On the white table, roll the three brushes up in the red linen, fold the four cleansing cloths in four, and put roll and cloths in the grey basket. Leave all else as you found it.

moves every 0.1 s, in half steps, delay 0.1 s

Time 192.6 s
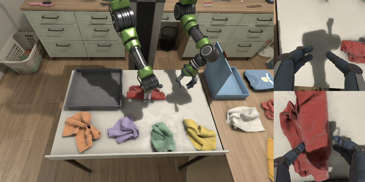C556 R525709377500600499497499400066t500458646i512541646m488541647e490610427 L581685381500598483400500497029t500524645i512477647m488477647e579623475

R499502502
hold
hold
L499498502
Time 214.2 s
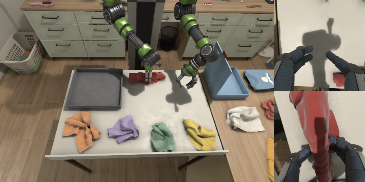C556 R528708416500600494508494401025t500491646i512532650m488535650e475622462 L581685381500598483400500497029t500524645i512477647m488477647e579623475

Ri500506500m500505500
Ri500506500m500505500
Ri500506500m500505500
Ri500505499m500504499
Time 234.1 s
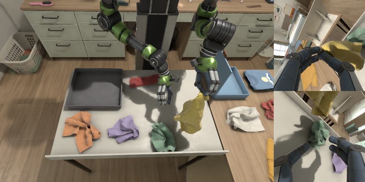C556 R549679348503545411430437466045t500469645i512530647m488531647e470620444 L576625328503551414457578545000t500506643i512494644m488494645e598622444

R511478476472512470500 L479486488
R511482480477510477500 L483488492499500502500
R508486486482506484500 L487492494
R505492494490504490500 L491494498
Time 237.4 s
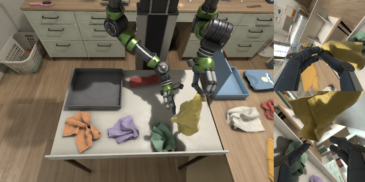C556 R553672334502491400453412507048t500467645i512532647m488532647e480622435 L572623326502550413457579544000t500506643i512494644m488494645e597622440

R501498496
R500498500496500505500
hold
hold
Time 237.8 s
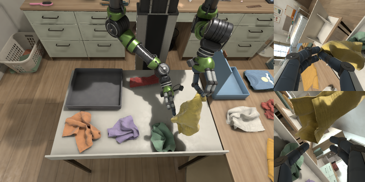C556 R553672333503486401458410511048t500467645i512532647m488532647e482622434 L572623326502550413457579544000t500506643i512494644m488494645e597622440

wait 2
R499498494
R499496489
R499496482
R499496476
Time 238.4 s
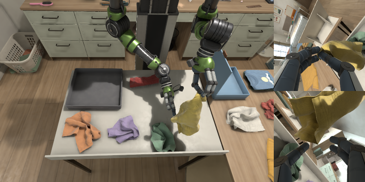C556 R553671332503486401458410511048t500467645i512532647m488532647e483622433 L572623326502550413457579544000t500506643i512494644m488494645e597622440

R500496472
R500496472
R500496474
R500496477
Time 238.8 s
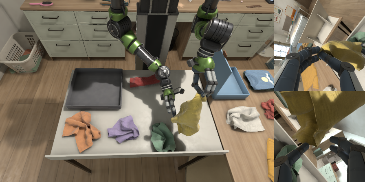C556 R553671327503486401458410511048t500467645i512532647m488532647e485623432 L572623326502550413457579544000t500506643i512494644m488494645e597622440

R499496482
R501496486
R501498493
R500498497
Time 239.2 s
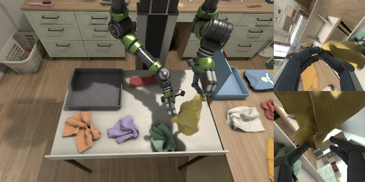C556 R554671324503486401458410512048t500467645i512532647m488532647e486623431 L572623326502550413457579544000t500506643i512494644m488494645e597622440

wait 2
Rt500504500i500496500m500496500
Ri500495500m500495500
Rt500504500i500495500
Rt500504500i500495500m500495500
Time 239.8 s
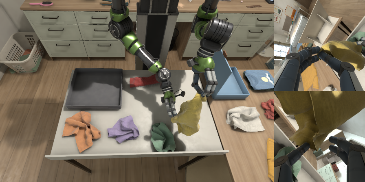C556 R554671324503486401458410511043t500469645i512530647m488529647e486623431 L572623326502550413457579544000t500506643i512494644m488494645e597622440

Rt500504500i500495500m500495500
Rt500504500i500495500m500495500
Rt500504500i500495500m500495500
Rt500504500i500495500m500495500
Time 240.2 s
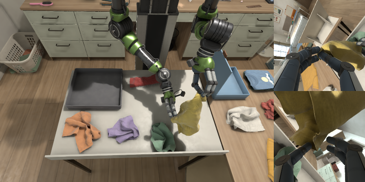C556 R554671324503486401458410511031t500474645i512523647m488523646e486623431 L572623326502550413457579544000t500506643i512494644m488494645e597622440

Rt500504500i500495500m500495500
Rt500504500i500495500m500495500
Rt500504500i500495500m500495500
Rt500504500i500495500m500495500
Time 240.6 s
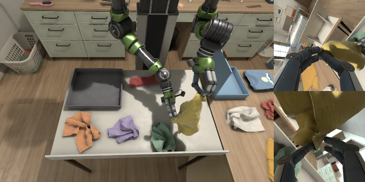C556 R554671324503486401458410511022t500479645i512518647m488518646e486623431 L572623326502550413457579544000t500506643i512494644m488494645e597622440

Rt500504500i500495500m500495500
Rt500504500i500495500m500495500
Rt500504500i500495500m500495500
Rt500504500i500495500m500495500
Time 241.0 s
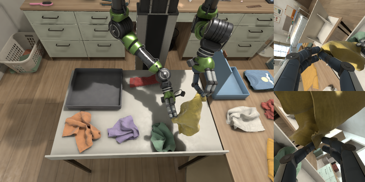C556 R554671324503486401458410511011t500484645i512512647m488512647e486623431 L572623326502550413457579544000t500506643i512494644m488494645e597622440

Rt500504500i500495500m500495500
Rt500504500i500495500m500495500
Rt500504500i500494500m500495500
Rt500504501i500494500m500495500
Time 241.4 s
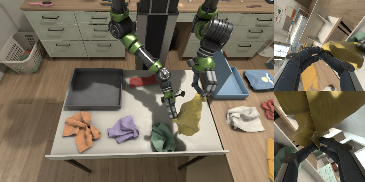C556 R554671324503486401458410511001t500488645i512507647m488506647e486623431 L572623326502550413457579544000t500506643i512494644m488494645e597622440

Rt500505500i500494499m500494499
Rt500506500i500494499
Rt500506497i500493497m500495498
Rt500512495i500488495m500490496
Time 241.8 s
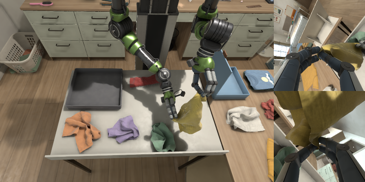C556 R554671324503486401458410511000t500489647i512506649m488505648e486623431 L572623326502550413457579544000t500506643i512494644m488494645e597622440

Rt500518491i500483492m500485493
Rt500519491i500483492
Rm500485493
hold
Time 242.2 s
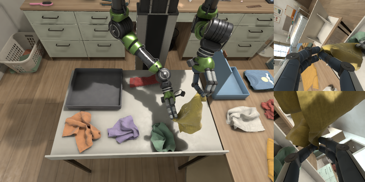C556 R554671324503486401458410511000t500489647i512506649m488504648e486623431 L572623326502550413457579544000t500506643i512494644m488494645e597622440

R500500500
hold
hold
R499498502
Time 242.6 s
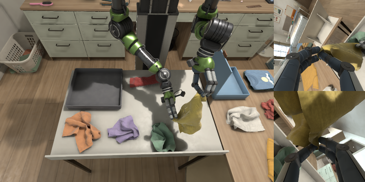C556 R554671323503486401458410511000t500489647i512506649m488504647e486623431 L572623326502550413457579544000t500506643i512494644m488494645e597622440

hold
hold
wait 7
R491492505506502502500 L502502507501500498500
R483482509512502504500 L506506512502502497500
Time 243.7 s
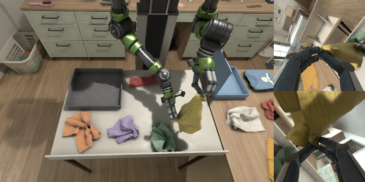C556 R554671323503486401458410511000t500489647i512506649m488504647e486623431 L572623326502550413457579544000t500506643i512494644m488494645e597622440

R473470514519502508500 L511510519502504494500
R467462519525500510500 L514514524501504493500
R463454524530500514500 L516516525502504491500
R463452527532498515500 L517518526502504491500
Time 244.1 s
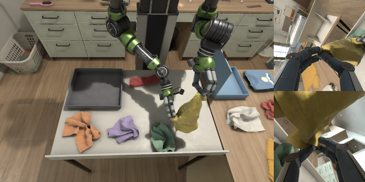C556 R549666325502497400462408502000t500489647i512506649m488503647e480622437 L574625329502550414460580546000t500506643i512494644m488494645e598622444

R466450527532498515500 L517518526502506491500
R466450527530498514500 L516518525502506491500
R466450527529498515500 L516518525502506491500
R466448527527498514500 L516516525502504491500
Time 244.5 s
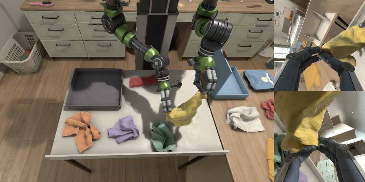C556 R543659329503515401469406485000t500489647i512506649m488503647e475621442 L577628333502551414466581548000t500506643i512494644m488494645e599622449

R466448527527496514500 L514518527502504491500
R469446526527496514500 L514518527502504491500
R469448526527496514500 L514518527502506491500
R469446526524496514500 L516518525502506491500
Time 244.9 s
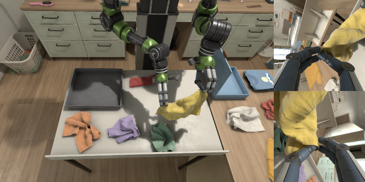C556 R538651334503531405478407469000t500489647i512506649m488503647e473621444 L579631337503552415471582549000t500506643i512494644m488494645e600621454

R469446526526496513500 L514518524502506491500
R472446526524496511500 L513518523502506491500
R474448526524496511500 L511518522502504491500m500507497
R477454523520496511500 L509516520501504493500
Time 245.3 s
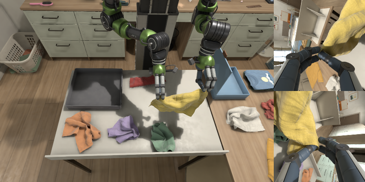C556 R533643338503544410485412456000t500489647i512505648m488503647e475621444 L581634340502553415477583551000t500506643i512494644m488494645e600620458

R481462518517496508500 L508512516501504493500
R486472514512498504500 L506508512
R493482509508498503500 L504504508
hold
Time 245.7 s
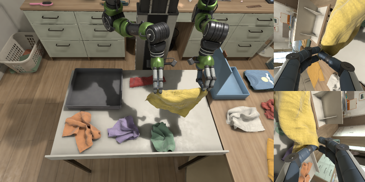C556 R530637341503552415490415448000t500489647i512505648m488503647e476621443 L583636342502553415481583552000t500506643i512494644m488494645e601619461

L500500503
hold
hold
hold
